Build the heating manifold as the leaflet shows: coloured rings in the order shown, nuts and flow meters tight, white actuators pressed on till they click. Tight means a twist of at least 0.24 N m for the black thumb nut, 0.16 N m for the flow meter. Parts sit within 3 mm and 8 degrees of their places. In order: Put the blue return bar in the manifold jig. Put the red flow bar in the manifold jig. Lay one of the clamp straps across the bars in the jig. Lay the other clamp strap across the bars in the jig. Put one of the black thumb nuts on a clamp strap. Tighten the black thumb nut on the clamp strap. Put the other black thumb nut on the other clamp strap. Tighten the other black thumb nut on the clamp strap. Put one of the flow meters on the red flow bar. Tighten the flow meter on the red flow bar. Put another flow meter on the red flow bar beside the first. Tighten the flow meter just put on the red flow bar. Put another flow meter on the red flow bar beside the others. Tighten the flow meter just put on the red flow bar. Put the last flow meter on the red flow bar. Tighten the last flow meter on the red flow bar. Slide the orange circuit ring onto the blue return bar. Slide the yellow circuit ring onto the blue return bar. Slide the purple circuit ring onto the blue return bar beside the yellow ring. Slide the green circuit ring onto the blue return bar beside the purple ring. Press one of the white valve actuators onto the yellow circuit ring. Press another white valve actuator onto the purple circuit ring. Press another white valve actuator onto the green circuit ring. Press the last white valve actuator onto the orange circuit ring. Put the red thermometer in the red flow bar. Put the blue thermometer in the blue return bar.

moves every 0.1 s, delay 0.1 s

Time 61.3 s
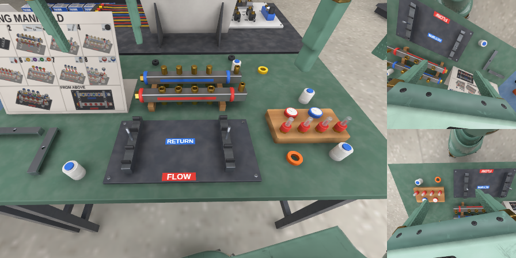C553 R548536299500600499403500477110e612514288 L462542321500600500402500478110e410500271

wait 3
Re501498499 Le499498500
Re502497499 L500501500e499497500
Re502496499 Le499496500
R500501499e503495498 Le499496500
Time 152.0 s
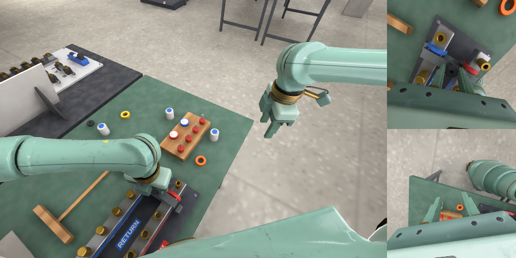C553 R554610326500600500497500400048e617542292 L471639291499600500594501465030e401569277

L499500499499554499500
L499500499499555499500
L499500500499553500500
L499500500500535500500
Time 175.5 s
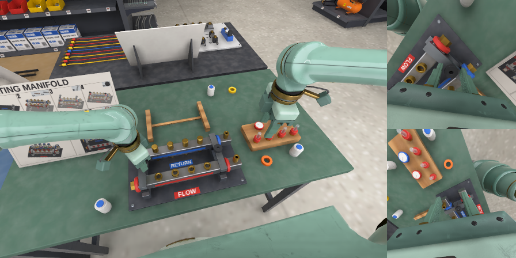C553 R554609326500600500497500400048e618542292 L456638312500600500423500564042e397555278

L500500500500446500500
L500499500500446499500
L500499499500446499500e503492503
L500500499499447500500
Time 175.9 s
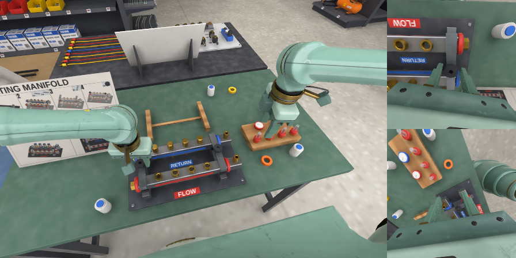C553 R554609326500600500497500400048e618542292 L456638312500600500401500489042e397553279

L501500500500446500500
L500500500500446500500
L500499500500449500500
L500499500500469500500
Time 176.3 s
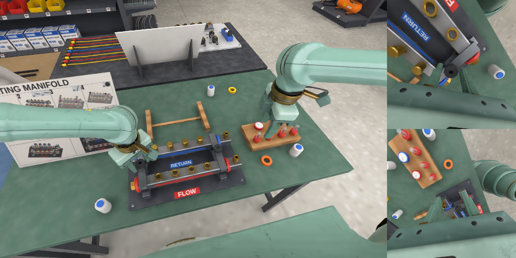C553 R554610326500600500497500400048e618542292 L456638311500600500439500421042e399551280

L501499499500489500460
L500499499500500500500
L500499499500507500500
L500499499500525500500
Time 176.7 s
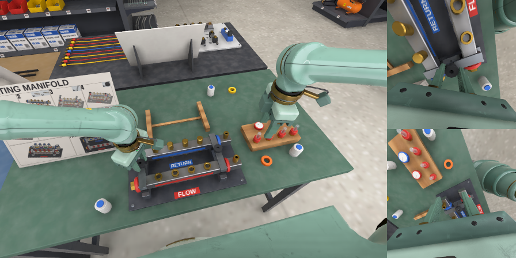C553 R554610326500600500497500400048e618542292 L456638312500600500463500407031e399550281

L500499499500544500500
L500499499500553500500
L500499499500554500500
L500499498500555500500
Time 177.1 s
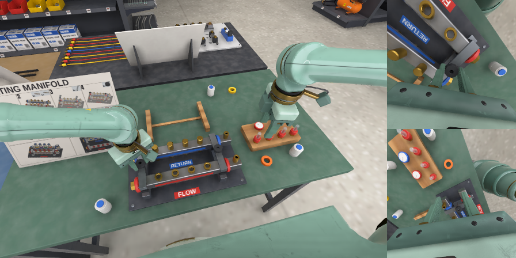C553 R554610326500600500497500400048e618542292 L456638312500600500420500440031e399551280

L499499498500554500500
L499499498500553500500
L499499498500555500500
L499499498500555500500
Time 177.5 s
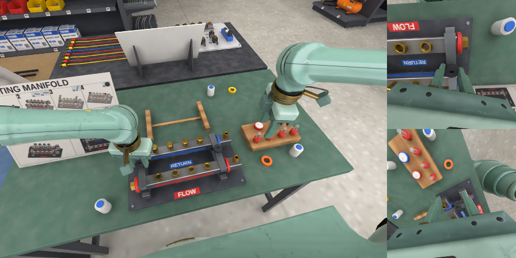C553 R554610326500600500497500400048e617542292 L456638312500600500401500516031e398554279

L499499498500555500500
L499499498500554500500
L499499498499554500500
L499499498499553500500
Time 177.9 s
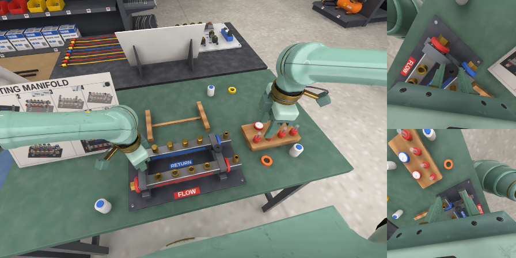C553 R554610326500600500497500400048e617542292 L456638312500600501444499583031e397556278

L499499499499554500500
L499499499499555500500
L499499499500554500500
L499499499500554500500
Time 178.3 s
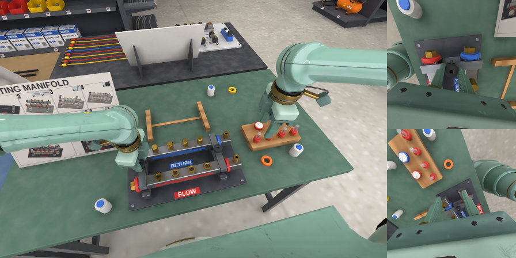C553 R554610326500600500497500400048e618542292 L456638312500600500521500598031e397559277

L499499499500554501500
L499499499500554501500
L499500499500554501500
L499500499500555501500
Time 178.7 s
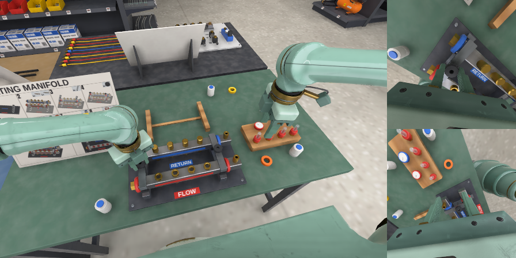C553 R554610326500600500497500400048e618542292 L456638312500600500584499554031e396561276

L499500499500554501500
L499500499500554501500
L499500499500554501500
L499500499500554501500
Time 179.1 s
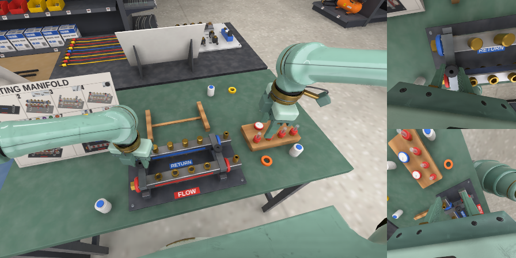C553 R554610326500600500497500400048e618542292 L456638312501600500597499476031e396563275

L499500499500555501500
L499500499500555501500
L499500499500551501500
L499500499500532501500
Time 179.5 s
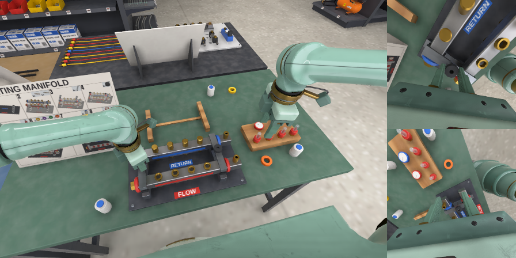C553 R554610326500600500497500400048e618542292 L456638312500600500550500413031e396565275

hold
hold
L499500499501500500500
hold
hold
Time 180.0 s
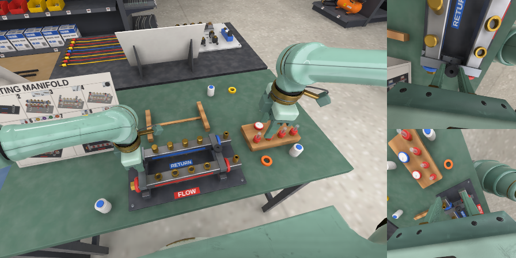C553 R554610326500600500497500400048e617542292 L456638312500600500523500403031e396566274

L499500499500498501514
L499500499500493501511
L499499499501475500500
L500499500501456500500e499493502
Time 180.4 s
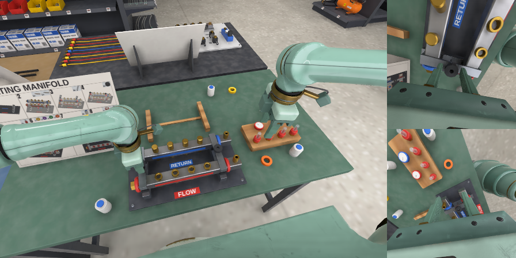C553 R554610326500600500497500400048e618542292 L456639312500600500532500405042e396565275

L501499500500448500500
L501500500500446500500
L500500500500445500500
L500499499500446500500
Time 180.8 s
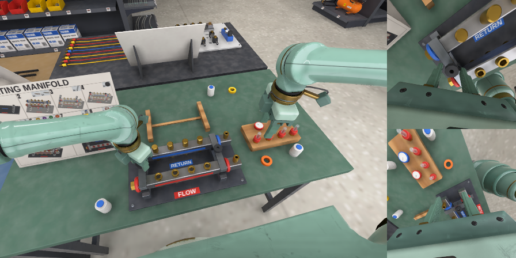C553 R554610326500600500497500400048e618542292 L456639312500600500589500454042e396563275

L500499499500446500500
L500499500500447500500
L500500500500446501500
L500500499500446501500
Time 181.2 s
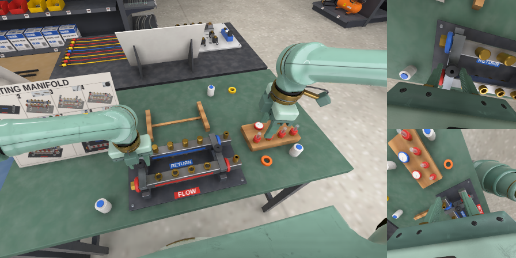C553 R554610327500600500497500400048e618542292 L456638312500600500595500532042e396562276

L500500499500446500500
L500499500500446500500
L500499500500447500500
L500499500500446500500
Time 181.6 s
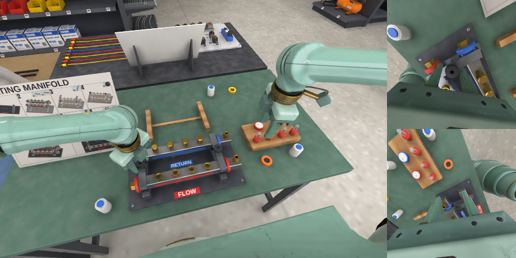C553 R554610327500600500497500400048e618542292 L456638312500600500544500590042e397560277

L500500499500445500500
L500500499500446500500e502492504
L500499500500446500500
L500499500500446500500
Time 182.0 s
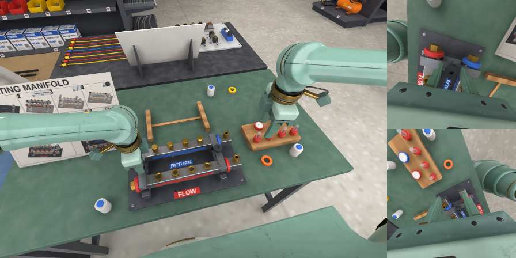C553 R554610326500600500497500400048e618542292 L456638312500600500464500593042e397557278

L500499499500447500500
L501500499500446500500
L501500499500446500500
L500499500500446500500
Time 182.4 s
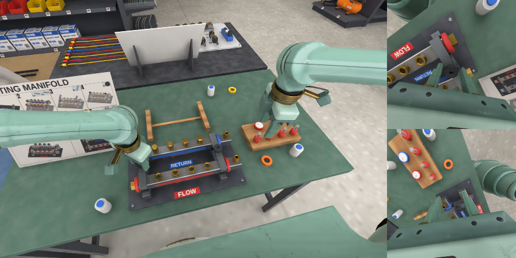C553 R554610326500600501497501400048e618542292 L456638311500600500408500540042e398555279

L500499500500446500500
L500500500500446500500
L500500500500446500500
L500499499500446500500
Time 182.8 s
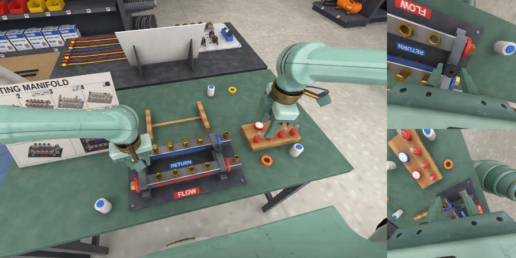C553 R554610326500600500497500400048e618542292 L456638312499600500408500461042e398553280

L500499499500446499500
L500500500500450499500
L500500500500469500500
L500499500500489500460
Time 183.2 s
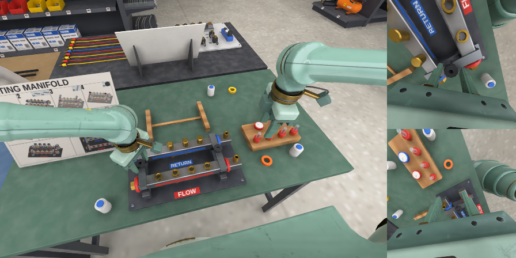C553 R554610326500600500497500400048e618542292 L456638312500600500458500409042e399551280

L500499499500500500500
L500499499500507500500
L500500500500525500500
L500500500500543500500
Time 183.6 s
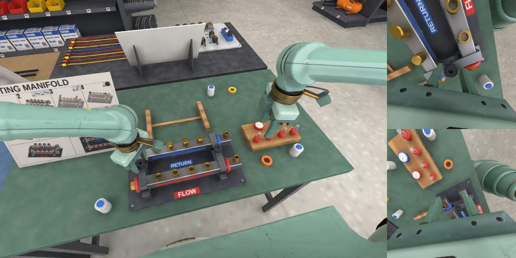C553 R554610326500600500497500400048e618542292 L456638312500600500454500411032e399550280

L500500499500552500500
L500500499500554500500
L499500499500555500500
L499500499500554500500
